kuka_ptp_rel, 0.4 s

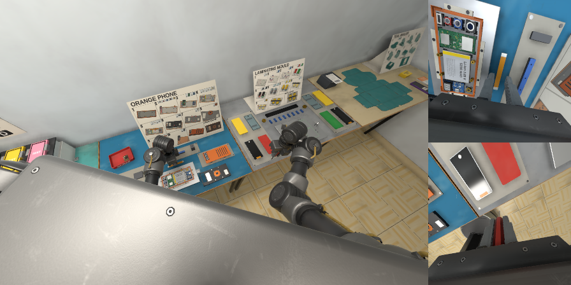R joints 26 -10 22 76 -68 -109 -150, 532 -211 141, 0 0 -100, 36 -93 0, 16. L joints -1 -2 20 93 -25 -92 -49, 390 335 40, 0 0 -100, 80 60 0, 24. Torso joints 945. Base. Camera 116 18 841, 50 13 -86, 26 -97 0

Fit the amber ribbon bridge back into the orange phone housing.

R: GRIP(0.4)
L: PTP_REL {A1 -0.01, A2 0.45, A3 -0.49, A4 -1.08, A5 0.17, A6 1.01, A7 0.34}
